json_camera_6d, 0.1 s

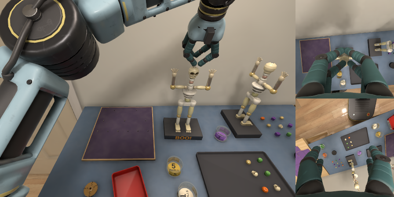R 375 6 164, 0 80 61, -94 -21 27, 112, tips 19 -66 131, 19 66 131, -19 66 131, -19 -66 131. L 145 -124 435, 4 48 87, 100 5 -7, 0, tips 19 5 131, 19 -8 131, -19 -4 130, -19 15 130. Base. Head 20 37. Camera 482, 0 -80 -61
{"right": {"position": [0.375, 0.006, 0.164], "rotation": [-0.339, 0.569, -0.749, -0.941, -0.206, 0.270], "gripper": 0.112, "thumb": [0.019, -0.066, 0.131], "index": [0.019, 0.066, 0.131], "middle": [-0.019, 0.066, 0.131], "ring": [-0.019, -0.066, 0.131]}, "left": {"position": [0.145, -0.124, 0.435], "rotation": [0.081, -0.874, 0.480, 0.996, 0.053, -0.073], "gripper": 0.000, "thumb": [0.019, 0.005, 0.131], "index": [0.019, -0.008, 0.131], "middle": [-0.019, -0.004, 0.130], "ring": [-0.019, 0.015, 0.130]}, "base": [0.000, 0.000, 0.000], "head": [0.346, 0.650]}

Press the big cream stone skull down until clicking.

{"right": {"position": [0.375, 0.006, 0.164], "rotation": [-0.339, 0.570, -0.748, -0.941, -0.205, 0.270], "gripper": 0.112, "thumb": [0.019, -0.066, 0.131], "index": [0.019, 0.066, 0.131], "middle": [-0.019, 0.066, 0.131], "ring": [-0.019, -0.066, 0.131]}, "left": {"position": [0.146, -0.119, 0.440], "rotation": [0.082, -0.874, 0.480, 0.996, 0.053, -0.072], "gripper": 0.000, "thumb": [0.019, 0.002, 0.130], "index": [0.019, -0.002, 0.129], "middle": [-0.019, -0.001, 0.129], "ring": [-0.019, 0.010, 0.130]}, "base": [0.000, 0.000, 0.000], "head": [0.345, 0.650]}
